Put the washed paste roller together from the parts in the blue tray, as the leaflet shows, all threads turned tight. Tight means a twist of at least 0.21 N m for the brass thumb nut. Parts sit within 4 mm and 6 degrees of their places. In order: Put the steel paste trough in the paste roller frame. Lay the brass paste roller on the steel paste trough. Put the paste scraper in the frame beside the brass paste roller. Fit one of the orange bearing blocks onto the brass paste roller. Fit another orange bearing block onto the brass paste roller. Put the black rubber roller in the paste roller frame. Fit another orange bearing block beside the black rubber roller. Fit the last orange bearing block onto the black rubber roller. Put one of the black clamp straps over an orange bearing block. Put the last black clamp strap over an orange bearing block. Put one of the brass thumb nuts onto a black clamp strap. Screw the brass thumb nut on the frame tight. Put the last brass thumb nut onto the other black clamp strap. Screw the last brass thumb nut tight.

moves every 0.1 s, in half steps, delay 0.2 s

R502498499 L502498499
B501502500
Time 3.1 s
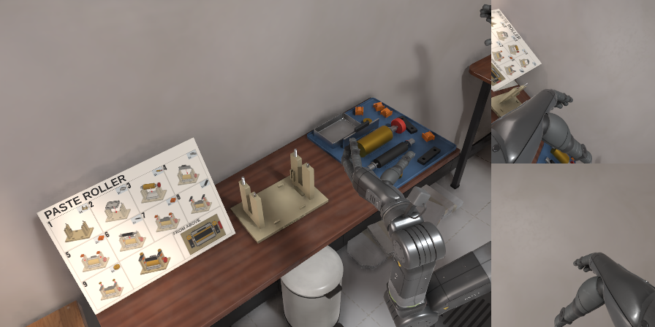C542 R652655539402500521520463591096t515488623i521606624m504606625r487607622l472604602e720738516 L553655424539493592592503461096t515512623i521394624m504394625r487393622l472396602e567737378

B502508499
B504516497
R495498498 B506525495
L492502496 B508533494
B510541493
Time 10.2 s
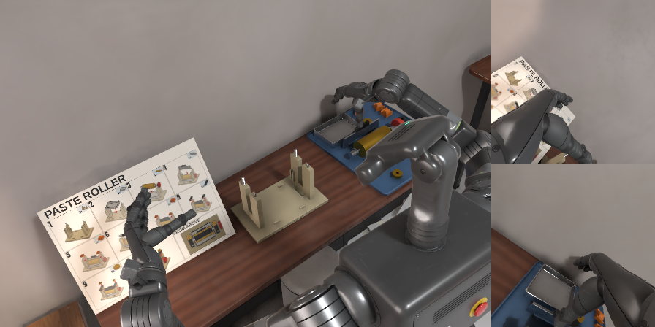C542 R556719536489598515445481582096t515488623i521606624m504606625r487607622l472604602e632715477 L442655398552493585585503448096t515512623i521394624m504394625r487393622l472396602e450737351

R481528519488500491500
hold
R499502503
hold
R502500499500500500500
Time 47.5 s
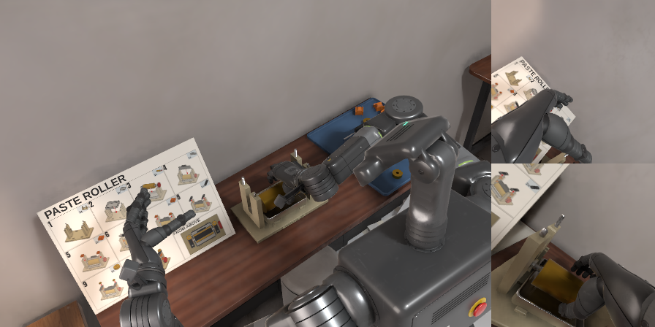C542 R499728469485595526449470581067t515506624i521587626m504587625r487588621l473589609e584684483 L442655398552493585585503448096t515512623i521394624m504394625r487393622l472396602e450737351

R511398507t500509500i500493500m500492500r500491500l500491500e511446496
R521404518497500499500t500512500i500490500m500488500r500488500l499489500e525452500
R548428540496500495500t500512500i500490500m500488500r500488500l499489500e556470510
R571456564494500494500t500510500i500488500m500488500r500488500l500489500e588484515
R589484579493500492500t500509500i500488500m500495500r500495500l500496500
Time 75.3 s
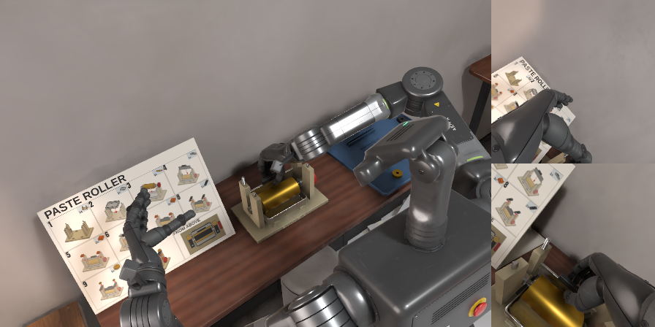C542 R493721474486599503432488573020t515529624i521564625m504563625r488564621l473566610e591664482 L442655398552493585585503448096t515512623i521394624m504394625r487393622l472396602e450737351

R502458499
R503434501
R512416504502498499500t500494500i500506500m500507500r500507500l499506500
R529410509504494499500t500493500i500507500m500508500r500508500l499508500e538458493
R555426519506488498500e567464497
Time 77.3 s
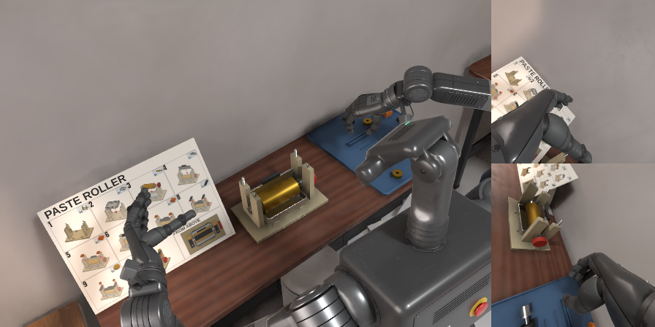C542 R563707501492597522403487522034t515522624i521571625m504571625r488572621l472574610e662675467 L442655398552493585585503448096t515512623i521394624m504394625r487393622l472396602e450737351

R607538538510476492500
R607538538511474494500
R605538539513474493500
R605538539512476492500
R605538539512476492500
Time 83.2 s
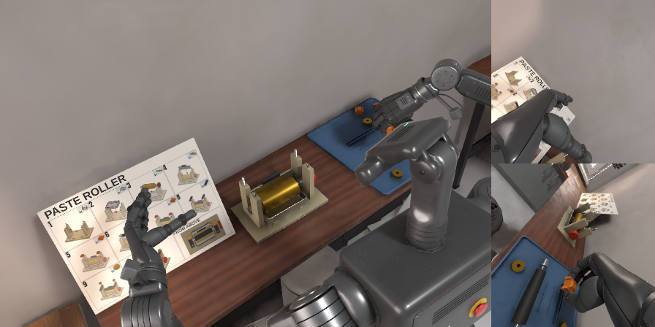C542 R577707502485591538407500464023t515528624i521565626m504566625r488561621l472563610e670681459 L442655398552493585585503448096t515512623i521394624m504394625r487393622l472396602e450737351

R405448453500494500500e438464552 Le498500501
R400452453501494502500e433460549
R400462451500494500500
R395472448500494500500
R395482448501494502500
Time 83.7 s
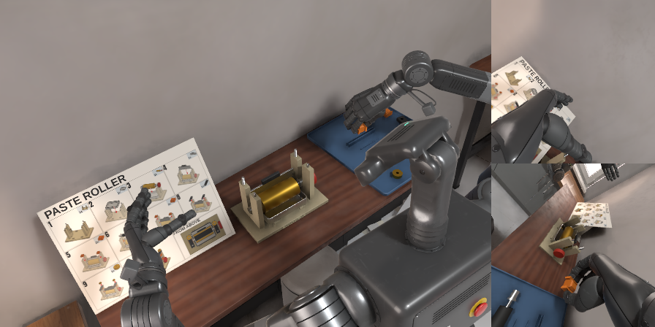C542 R553695491484591537409500459023t516528624i521565626m504566625r488561621l472563610e654672472 L442655398552494585585503448096t515512623i521394624m504394625r487393622l472396602e449737351

R392492447501494502500e410466538
R395502448501494502500e410468532
R397510448500494500500e406470527
R397516449500494500500e400476523
R397516449501494502500e396482518
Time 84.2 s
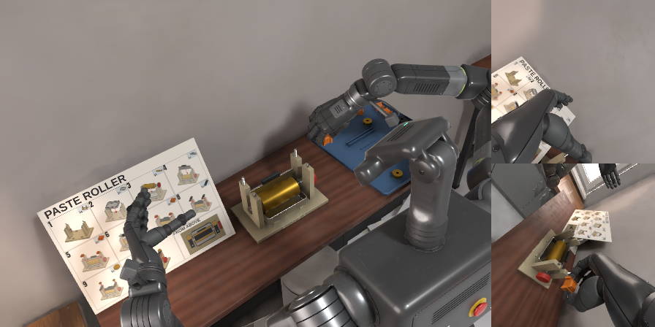C542 R527694478482591537411501455023t516528624i521566626m504566625r488561621l472563610e632664481 L442655398552493585585503448096t515512623i521394624m504394625r487393622l472396602e449737351

R395516448501494502500e392486513
R397518448499494503500e389488505
R397518448499494503500e391488498
R397516448501492502500e387492491
R400516451501492502500t500507499e391496486
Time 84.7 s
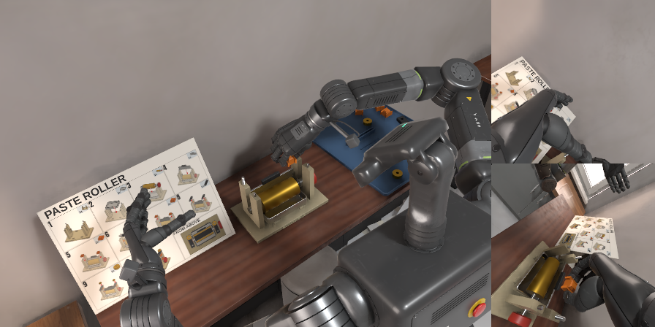C542 R502699466480592535413500451023t516528624i521566626m504566625r488561621l472563610e606660483 L442655398552493585585503448096t515512623i521394624m504394625r487393622l472396602e449737351

R405516453501494502500
R418514459501496502500
R445516471
R471516485501498502500
R492512494
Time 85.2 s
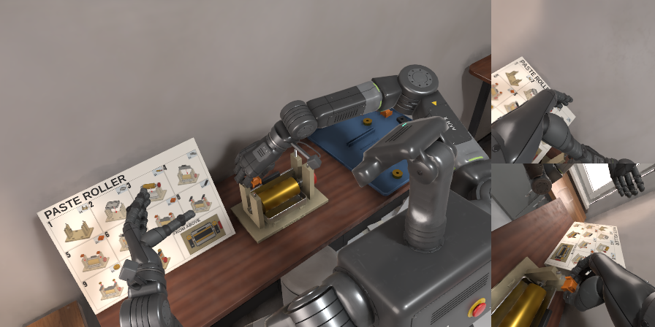C542 R480703455479591535415501447023t515528625i521565626m504566625r488561621l472563610e583660479 L442655398552493585585503448096t515512623i521394624m504394625r487393622l472396602e449737351

hold
hold
hold
hold
hold
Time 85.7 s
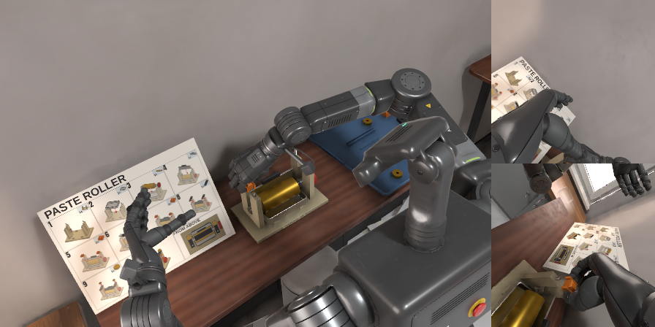C542 R478705454478591534416500447023t515528625i521565626m504566625r488561621l472563610e582661479 L442655398552493585585503448096t515512623i521394624m504394625r487393622l472396602e449737351

R506496500
hold
hold
hold
R502500499497500499500
R500504500
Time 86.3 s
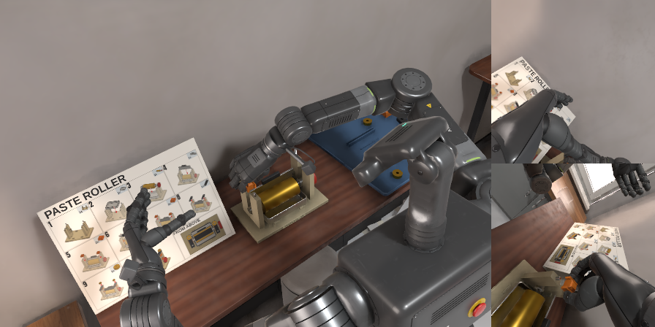C542 R479705454478591534416500447023t515528625i521565626m504566625r488561621l472563610e582661479 L442655398552493585585503448096t515512623i521394624m504394625r487393622l472396602e449737351

R501512502497500499500
R503520501
R504534499
R504544499e497516503
R502550499e497516503
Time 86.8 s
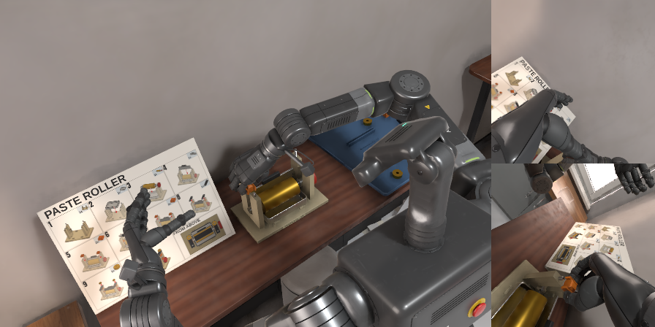C542 R479709455479592533415500447023t515528625i521565626m504566625r488561621l472563610e582664479 L442655398552493585585503448096t515512623i521394624m504394625r487393622l472396602e449737351

R502548499
R504548499t499507498i500494498m500499500
R504542499
R503532501
R502520499
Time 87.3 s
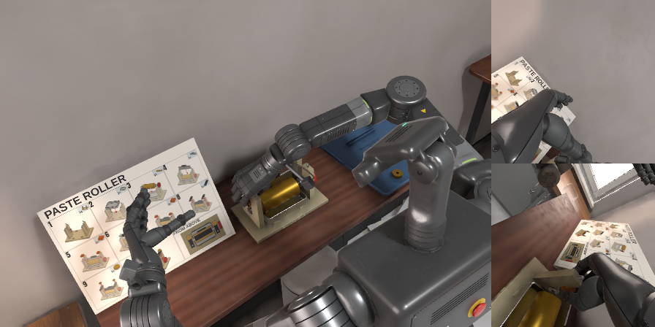C542 R479721455479592533416500447023t514528625i521565625m504567625r488561621l472563610e581669480 L442655398552493585585503448096t515512623i521394624m504394625r487393622l472396602e449737351

hold
hold
Rt502507499
hold
hold
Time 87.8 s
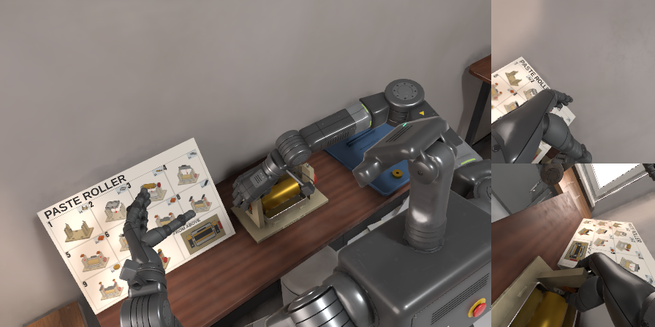C542 R479724454479592533415500447023t514528624i521565625m504566625r488561621l472563610e581670481 L442655398552493585585503448096t515512623i521394624m504394625r487393622l472396602e449737351

Rt501503499i500497500
R502500499t499500500i500499500m500501500
Rt499499500i500501500r500501500l500501500
R501500497t500498500i500502500m500502500r500502500l500502500
Rt500498500i500503500m500503500r500503500l500503500
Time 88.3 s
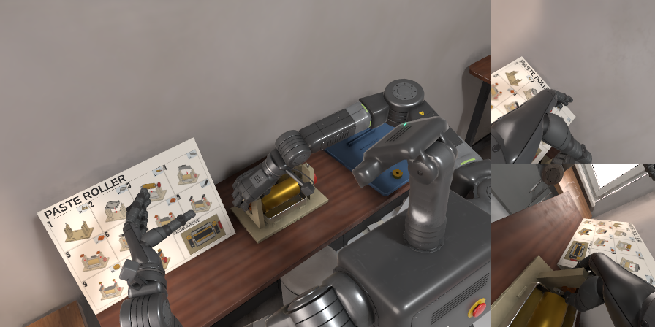C542 R478724454479592533415500447024t514527625i521566626m504567625r488561621l472563610e580670480 L442655398552493585585503448096t515512623i521394624m504394625r487393622l472396602e449737351

R502498499t500497500r500503500l500503500
R503486501m500501500
R503470501t501497500
R502440499
R502418499r500502500l500502500e506458492
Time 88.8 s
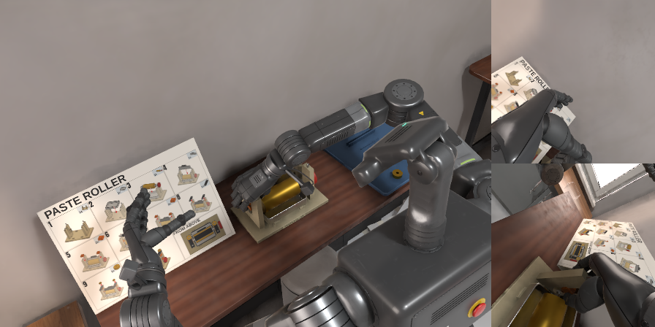C542 R478722454479592533415500447030t514525625i521569626m504570625r488564621l472566610e580670480 L442655398552493585585503448096t515512623i521394624m504394625r487393622l472396602e449737351

R504402501t501500500r500505500l500506500e504448488
R511400507500504500500t500499500i500503500m500502500r500507500l500507500
R531414527500514500500t500498500m500503500r500506500l500506500
R552434552500524500500t500498500i500503500
R572462572500534500500
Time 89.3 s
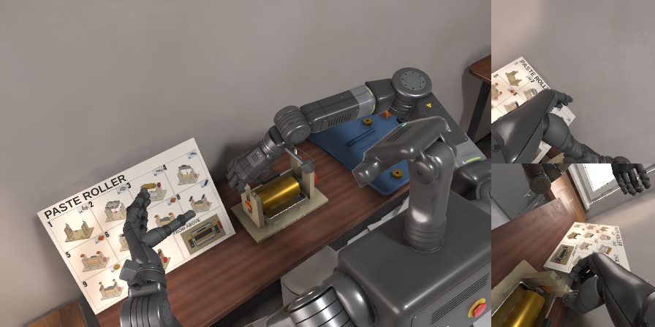C542 R480701456480592534414500449034t515523625i521571626m504571625r488571621l472573610e584659479 L442655398552493585585503448096t515512623i521394624m504394625r487393622l472396602e449737351

R582484581500540500500e578482511
R585498584500542500500e579486508
R586500586500542500500e580490505
R588502586499540498500e578498504
R588506586499540498500e575500501
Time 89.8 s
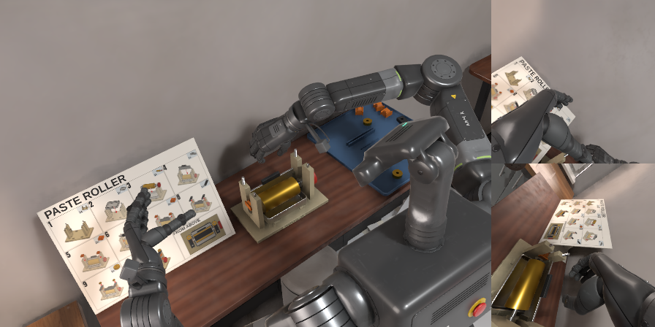C542 R499697476491592538402500479036t515521625i521572626m504573625r488573621l472575610e603655481 L442655398552493585585503448096t515512623i521394624m504394625r487393622l472396602e449737351

R585512584502540499500
R586516586502542499500
R583520585502542499500
R583524585499542498500e556514497
R583528585499540498500e551512495
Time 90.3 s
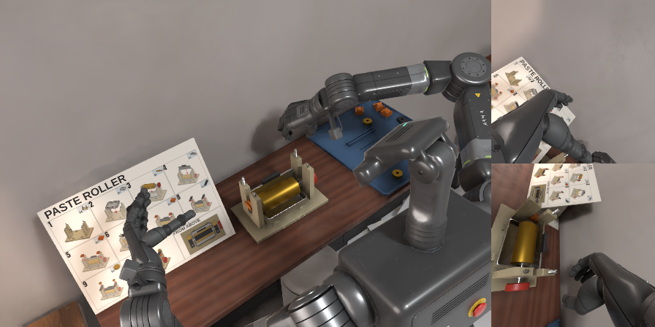C542 R519700497505592539401500513036t515521625i521572626m504573625r488573621l472575610e619657481 L442655398552493585585503448096t515512623i521394624m504394625r487393622l472396602e449737351

R586530586502540499500
R583530585502540499500
R583532583502540499500
R583532585502540499500
R583532583502540499500e528518496
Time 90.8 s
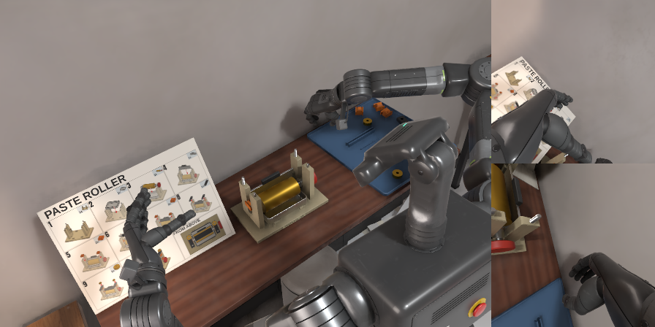C542 R540708518518592535411500545036t515521625i521572626m504573625r488573621l472575610e631662481 L442655398552493585585503448096t515512623i521394624m504394625r487393622l472396602e449737351

R583530585500540500500e524514496
R583530585500540500500e520516497
R583534585500540500500e515518499
R583532585502540499500e507516502
R581530586502540499500e501516504
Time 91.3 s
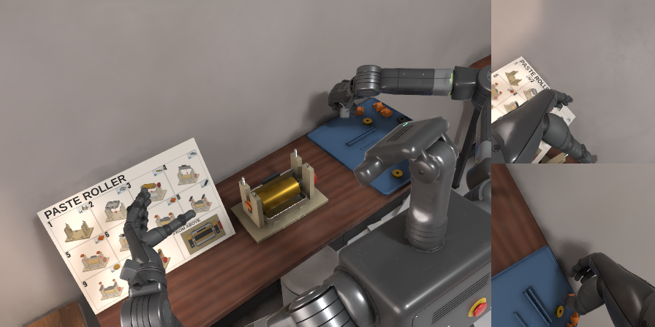C542 R560716538529592527431501572036t515521625i521572626m504573625r488573621l472575610e636667480 L442655398552493585585503448096t515512623i521394624m504394625r487393622l472396602e449737351

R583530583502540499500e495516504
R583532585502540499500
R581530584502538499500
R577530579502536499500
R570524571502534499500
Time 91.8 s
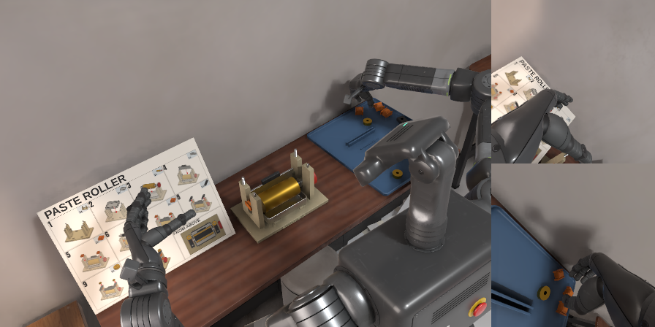C542 R580724559536592516458501591036t515521625i521572626m504573625r488573621l472575610e635671481 L442655398552494585585503448096t515512623i521394624m504394625r487393622l472396602e449737351

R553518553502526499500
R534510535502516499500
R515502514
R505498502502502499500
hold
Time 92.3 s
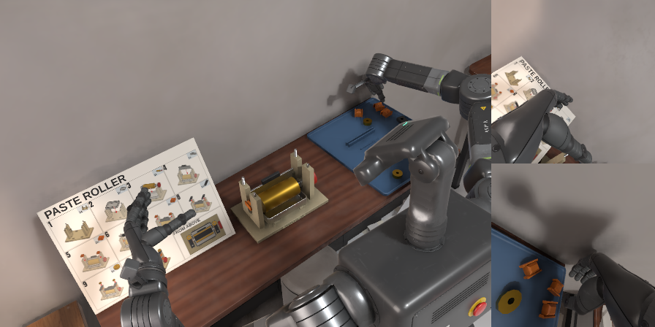C542 R591729571539592509476500597036t515521625i521572626m504573625r488573621l472575610e630675484 L442655398552494585585503448096t515512623i521394624m504394625r487393622l472396602e449737351

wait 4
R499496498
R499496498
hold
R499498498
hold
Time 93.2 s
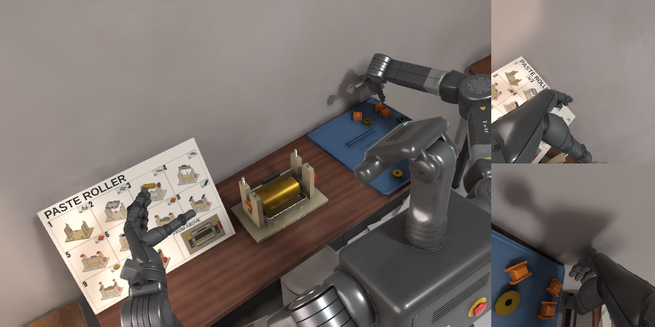C542 R591729571539591510476500597036t515521625i521572626m504573625r488573621l472575610e630675484 L442655398552493585585503448096t515512623i521394624m504394625r487393622l472396602e449737351

hold
R501500497497502503500e494494502
R502504499491502505500
R502508499484504510500
R504516499479504514500
R504528499479504514500
R504538499485504512500
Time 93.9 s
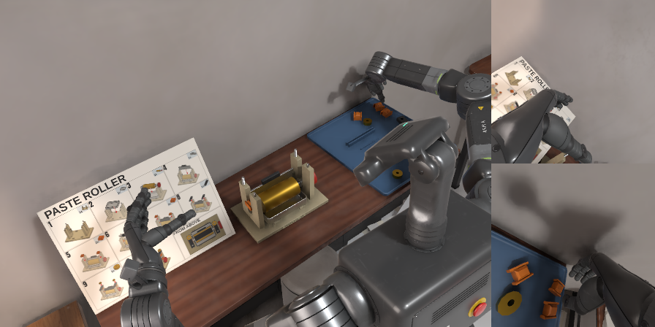C542 R591730571536593502478506597036t515521625i521572626m504573625r488573621l472575610e627675484 L442655398552493585585503448096t515512623i521394624m504394625r487393622l472396602e449737351

R504536499
R504526499497502503500
R502512499
R499504498500500500500
R499498498
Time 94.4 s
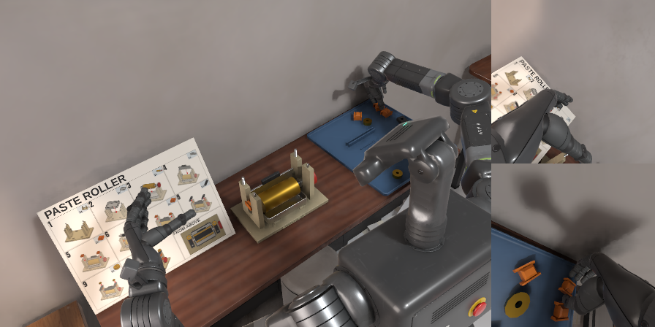C542 R591738570529595493480514597036t515521625i521572626m504573625r488573621l472575610e626679485 L442655398552494585585503448096t515512623i521394624m504394625r487393622l472396602e449737351

Rt500504500i500496500m500497500r500498500l500498500
Rt500506500i500494500m500495500r500495500l500496500
Rt500506500i500494500m500495500
Rt500505500i500494500m500495500r500495500l500496500
Rt500505500i500494500m500495500r500495500l500495500
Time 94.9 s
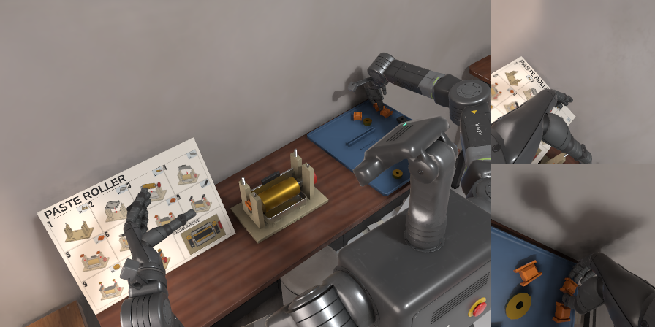C542 R591738570529595493480514597028t515525625i521568626m504569625r488569621l472572610e625679485 L442655398552494585585503448096t515512623i521394624m504394625r487393622l472396602e449737351

Rt500500499i500499500m500498500r500495500l500495500
Rt501505499i500497499r500494500l500493500
Rt501509497i500496498
Rt501509498
Ri500495499m500498499
